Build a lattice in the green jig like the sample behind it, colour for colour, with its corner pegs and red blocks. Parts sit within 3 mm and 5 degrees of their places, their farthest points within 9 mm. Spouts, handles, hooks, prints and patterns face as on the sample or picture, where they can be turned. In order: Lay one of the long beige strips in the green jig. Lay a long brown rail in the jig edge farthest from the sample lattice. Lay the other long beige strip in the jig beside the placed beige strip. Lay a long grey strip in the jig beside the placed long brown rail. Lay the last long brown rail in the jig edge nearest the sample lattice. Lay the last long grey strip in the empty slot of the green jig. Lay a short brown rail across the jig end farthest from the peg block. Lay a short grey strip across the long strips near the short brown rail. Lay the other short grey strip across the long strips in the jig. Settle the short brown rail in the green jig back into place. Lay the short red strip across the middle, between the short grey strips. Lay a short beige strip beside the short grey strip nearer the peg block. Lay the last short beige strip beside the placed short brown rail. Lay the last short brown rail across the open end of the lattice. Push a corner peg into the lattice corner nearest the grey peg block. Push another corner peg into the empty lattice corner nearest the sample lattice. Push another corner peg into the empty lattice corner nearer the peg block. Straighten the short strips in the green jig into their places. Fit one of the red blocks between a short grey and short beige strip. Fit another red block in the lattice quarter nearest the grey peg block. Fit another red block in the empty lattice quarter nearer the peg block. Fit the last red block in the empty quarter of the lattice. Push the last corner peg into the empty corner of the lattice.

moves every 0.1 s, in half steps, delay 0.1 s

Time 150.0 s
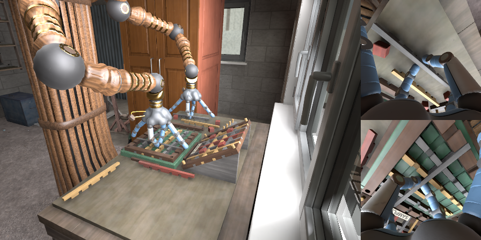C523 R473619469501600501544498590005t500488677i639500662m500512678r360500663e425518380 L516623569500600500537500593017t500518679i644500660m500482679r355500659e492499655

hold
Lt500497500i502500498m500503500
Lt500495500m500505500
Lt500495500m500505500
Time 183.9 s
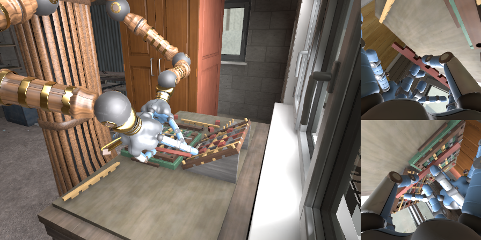C523 R477590410522570568525429566020t500480679i646500658m500520679r354500657e361508361 L469596423476571434524570567013t500517678i641500661m500484678r361500663e501540573

R506520522
R505518523
R505518521
R501510514
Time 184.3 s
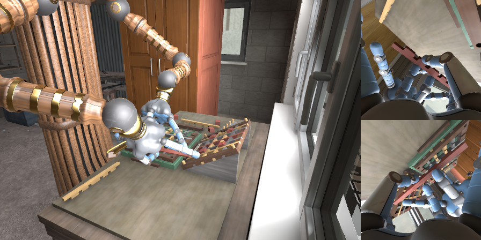C523 R478596415522570568526429565020t500480679i646500658m500520679r354500657e364513363 L469596423476571434524570567013t500517678i641500661m500484678r361500663e501540573

hold
hold
R499498502t500504500m500497500
Rt500506500m500495500
Rt500506500m500494500
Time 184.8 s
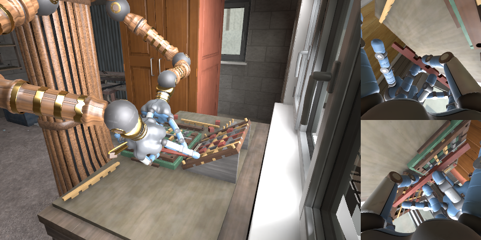C523 R478596416522570568526429565018t500481679i646500658m500519679r354500657e364513363 L469596423476571434524570567013t500517678i641500661m500484678r361500663e501540573

Rt500506500m500494500
Rm500494499
Rt500506496i499500501m500491495r502500501
Rt500515489i495500504m500477484r505500504
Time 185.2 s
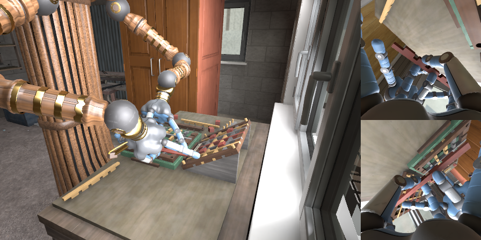C523 R479596416522570568526429565008t500487680i646500658m500515680r354500657e364513363 L469596423476571434524570567013t500517678i641500661m500484678r361500663e501540573

Rt500524483i493500506m500466474r508500506
Rt500525482i492500506m500465473r508500506
Rt500525483i492500506r508500506
Ri492500506r508500506
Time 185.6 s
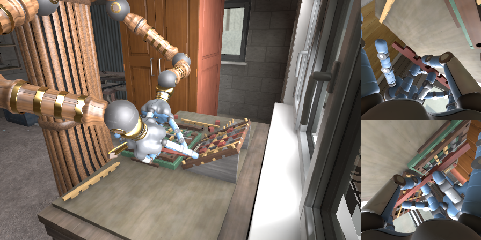C523 R478596416522570568526429565005t500488678i638500664m500513678r363500664e364513363 L469596423476571434524570567013t500517678i641500661m501484678r361500663e501540573

Ri492500505r508500505
Ri492500505r508500505
Ri505500496r495500495
Ri505500496r495501495
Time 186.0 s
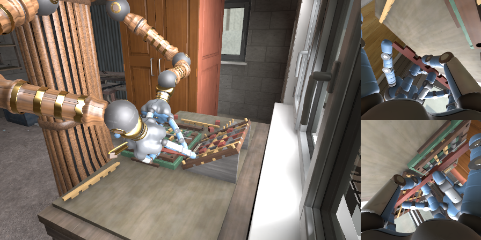C523 R479596416522570568526429565005t500488678i630500670m500513678r369500669e364513363 L469596423476571434524570567013t500517678i641500661m501484678r361500663e501540573

Ri505500496
Ri505500495r495500496
Rr495500496
Ri505500496
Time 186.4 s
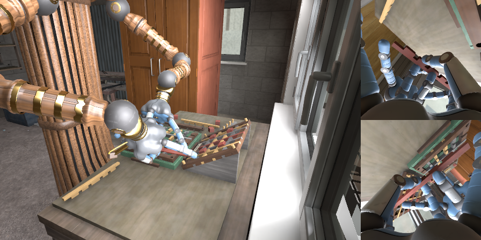C523 R479596416522570568526429565005t500488678i636500665m500513678r364500664e364513363 L469596423476571434524570567013t500517678i641500661m501484678r361500663e501540573

Ri503500497
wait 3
Lt500488493m500518489
Lt500501500m500501500
Lm500499500
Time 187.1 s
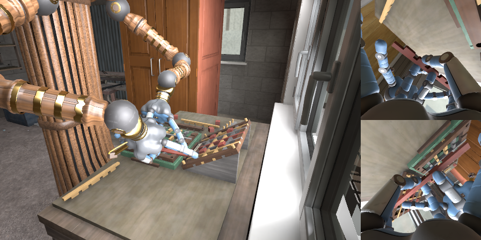C523 R479596416522570568526429565005t500488678i640500661m500513678r361500661e364513363 L469596423476571434524570567014t500517678i641500661m501484678r361500663e501540573

Lt500501500m500499500
Lt500501499m500498499
Lt500502499m500498499
hold
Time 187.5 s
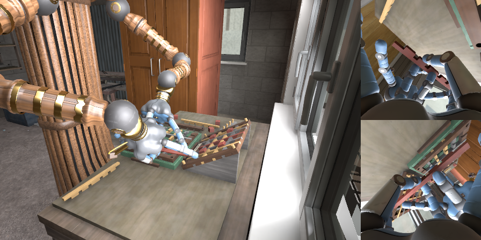C523 R479596416522570568526429565005t500488678i640500661m499513678r361500661e364513363 L469596423476571434524570567019t500520678i641500661m501481678r361500663e501540573

Lt500501500
L501494507
L502486513t500501501i502500499m500498501r497500498
L506476522i503500498r495500496
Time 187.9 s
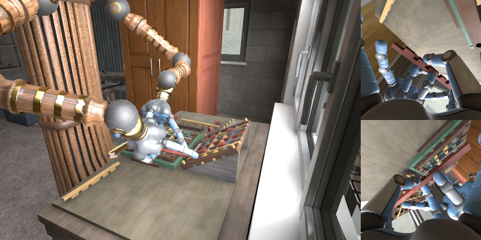C523 R479596416522570568526429565005t500488678i640500661m499513678r361500661e364513363 L469595424476571434524570567021t500521677i641500661m501480678r361500663e501540574

L509468533t500501501m499498501r495500496
L516466550t500501501i503500498m499498501e518478542
Re509494496 L529470571503500499500r498500498
L538478588511502497500
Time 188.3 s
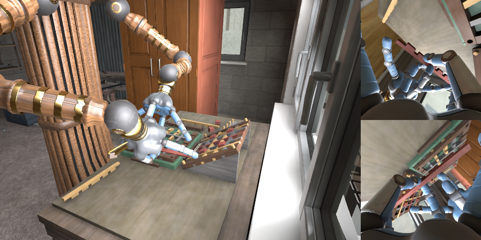C523 R479596416522570568526429565005t500488678i640500661m499513678r361500661e364513363 L472590430477571434524570567025t500522679i644500658m500478679r355500659e503537581

L541488596522506494500r499500499
R497498510496500503500 L542496598528508490500
R492498523489500503500 L544502598532508488500e540426527
R489498544481502505500 L547506597533508486500e538424519
